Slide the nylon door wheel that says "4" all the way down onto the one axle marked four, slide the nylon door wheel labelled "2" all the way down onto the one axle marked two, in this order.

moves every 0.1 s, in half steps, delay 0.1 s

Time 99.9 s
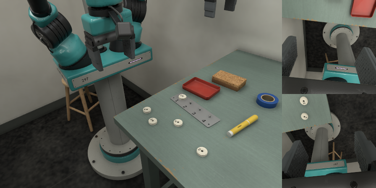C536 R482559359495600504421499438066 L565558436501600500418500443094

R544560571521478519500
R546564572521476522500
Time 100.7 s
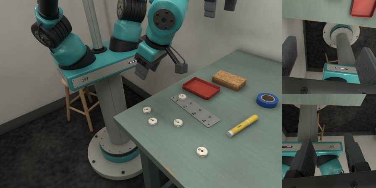C536 R498582385465591524442499419046 L565558436501600500418500443094

hold
R501500498
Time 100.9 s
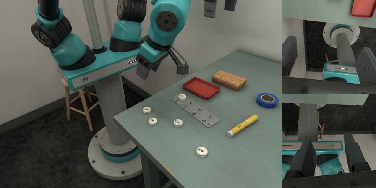C536 R498582385465591524442500418046 L565558436501600500418500443094

hold
R498510499499502497500
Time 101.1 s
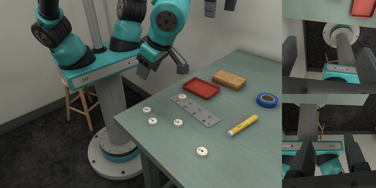C536 R498582385465591524442500418046 L565558436501600500418500443094

R494526498496506495500
R491552499494510494500
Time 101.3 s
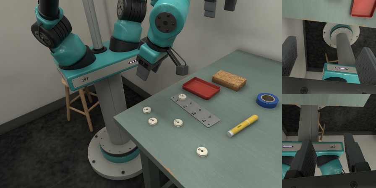C536 R497585385467591524440500420046 L565558436501600500418500443094

R488576499491516492500
R487590498489520488500
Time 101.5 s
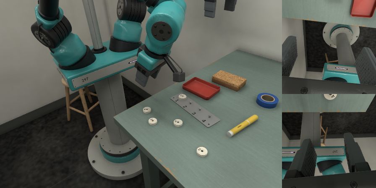C536 R496593385471593523436499423046 L565558436501600500418500443094

R485590497489520488500
R487576498491516489500
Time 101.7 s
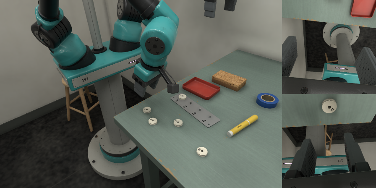C536 R495603385478595521430500429046 L565558436501600500418500443094

R491550499493510493500
R496526499496506495500
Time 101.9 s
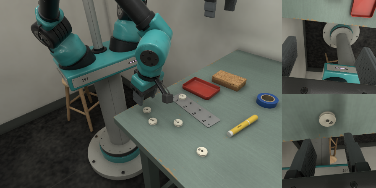C536 R493609385481596520427500432046 L565558436501600500418500443094

R498510499
hold
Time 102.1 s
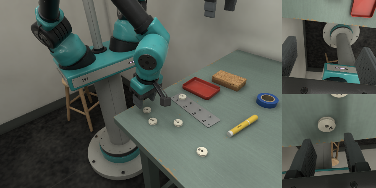C536 R493611384483597519426500432046 L565558436501600500418500443094

hold
R500502500
R500512500
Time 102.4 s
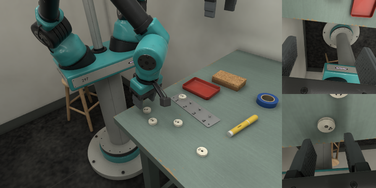C536 R493611384483597519426500432046 L565558436501600500418500443094

R500524500
R499526502
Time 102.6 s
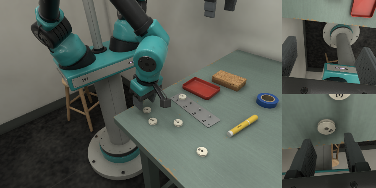C536 R493613384483597519426500432046 L565558436501600500418500443094

R499520502
R502516501
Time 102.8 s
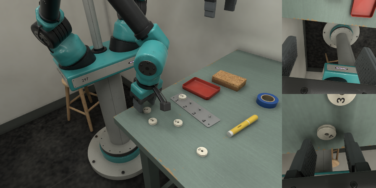C536 R493616385483597519426500432046 L565558436501600500418500443094

R502516501
R500510500
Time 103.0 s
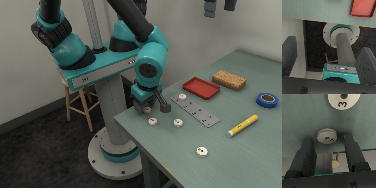C536 R493617385483597519426500432046 L565558436501600500418500443094

hold
hold
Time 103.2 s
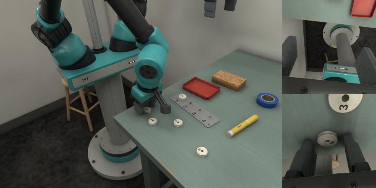C536 R493618385483597519426500432046 L565558436501600500418500443094

hold
R500500500500500500460
R500500500500500500460
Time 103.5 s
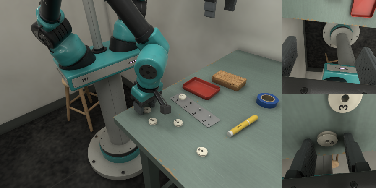C536 R493618385483597519426500432045 L565558436501600500418500443094

R500500500500500500460
R500500500500500500464
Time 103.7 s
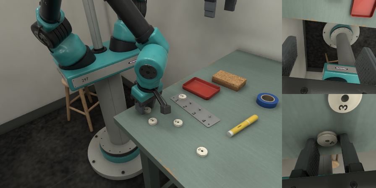C536 R493618385483597519426500432028 L565558436501600500418500443094

hold
hold
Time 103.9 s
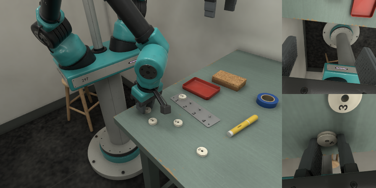C536 R493618385483597519426500432027 L565558436501600500418500443094

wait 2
R506480499
R515460496500504500500
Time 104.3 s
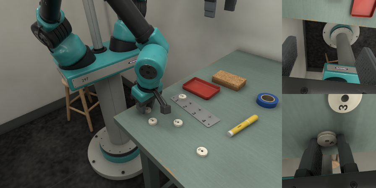C536 R494616385483597519426500432027 L565558436501600500418500443094

R539450488500506500500
R565452479500508500500
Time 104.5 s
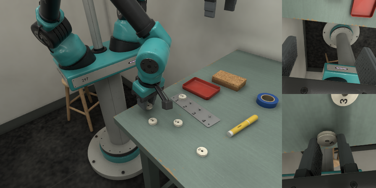C536 R498610383483597520425500434027 L565558436501600500418500443094

R586468473500508500500
R598490470500506500500
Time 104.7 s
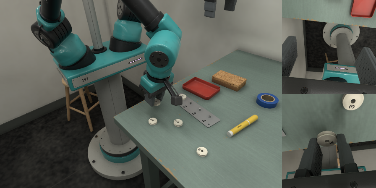C536 R507606381484597520423500437027 L565558436501600500418500443094

R602500467500506500500
R602502467500508500500
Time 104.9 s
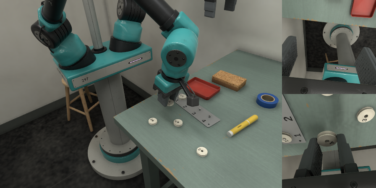C536 R518606377484597521421500438027 L565558436501600500418500443094

R599504468500508500500
R596508469498506499500
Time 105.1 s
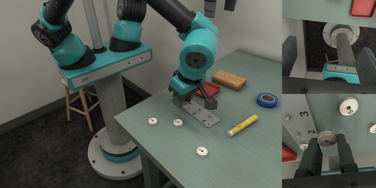C536 R529606374484596521419500441027 L565558436501600500418500443094

R586514473498506499500
R569522479
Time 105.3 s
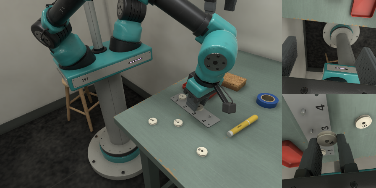C536 R539607371485597521418500443027 L565558436501600500418500443094

R550524483
R535522487
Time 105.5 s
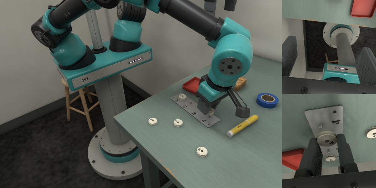C536 R545610369485597521418500443027 L565558436501600500418500443094

R519514493
hold
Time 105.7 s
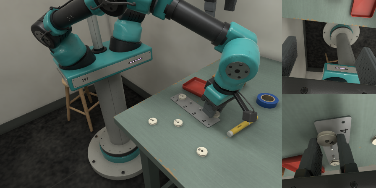C536 R547612368485597521418500443027 L565558436501600500418500443094

hold
R493502507
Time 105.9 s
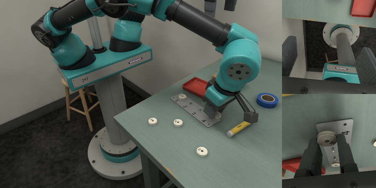C536 R547612368485597521418500443027 L565558436501600500418500443094

R485504514
R484504516
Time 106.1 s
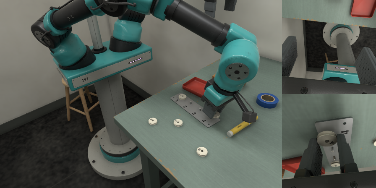C536 R546612370485597521418500443027 L565558436501600500418500443094

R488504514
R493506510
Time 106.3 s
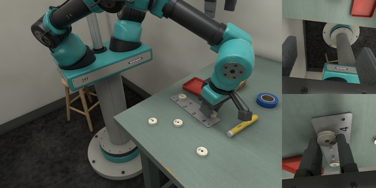C536 R545613371485597521418500443027 L565558436501600500418500443094

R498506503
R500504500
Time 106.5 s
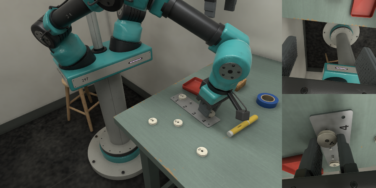C536 R544614372485597521418500443027 L565558436501600500418500443094

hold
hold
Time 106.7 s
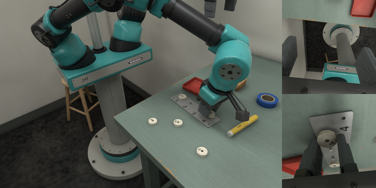C536 R544614372485597521418500443027 L565558436501600500418500443094

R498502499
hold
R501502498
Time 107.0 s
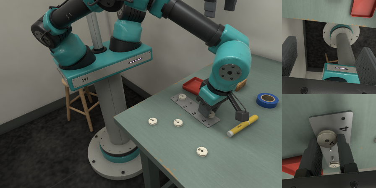C536 R544614371485597521418500443027 L565558436501600500418500443094

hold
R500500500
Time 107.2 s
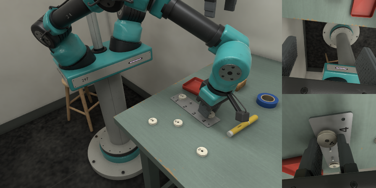C536 R544614371485597521418500443027 L565558436501600500418500443094

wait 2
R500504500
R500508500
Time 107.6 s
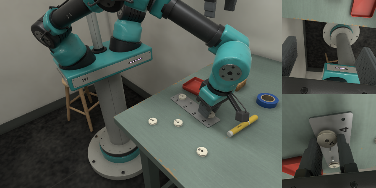C536 R544614371485597521418500443027 L565558436501600500418500443094

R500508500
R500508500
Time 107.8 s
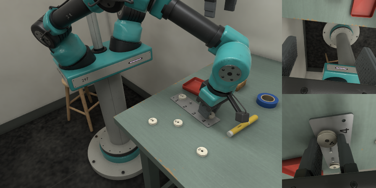C536 R544615371485597521418500443027 L565558436501600500418500443094

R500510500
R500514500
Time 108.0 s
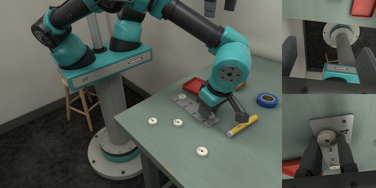C536 R544615371485597521418500443027 L565558437501600500418500443094

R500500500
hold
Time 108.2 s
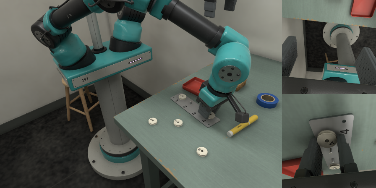C536 R544615371485597521418500443027 L565558436501600500418500443094

hold
hold
